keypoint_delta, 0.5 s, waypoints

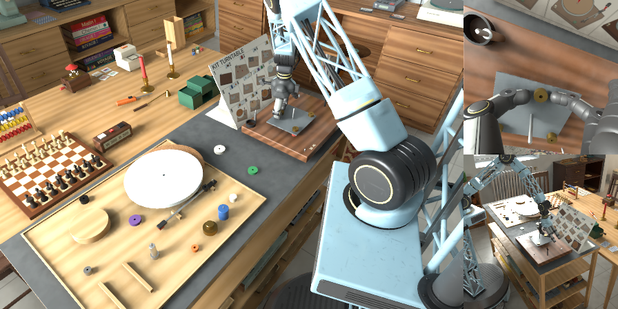R 206 816 1172, 3 100 5, 40 -6 91, 34, tips 0 -30 157, 30 123 158, 0 27 160, -30 124 157. Base. Camera 1709, -1 67 74, 100 1 0

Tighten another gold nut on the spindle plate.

R503500500527500502457500498t500500501i500501499m500500500r500501499 B500500500
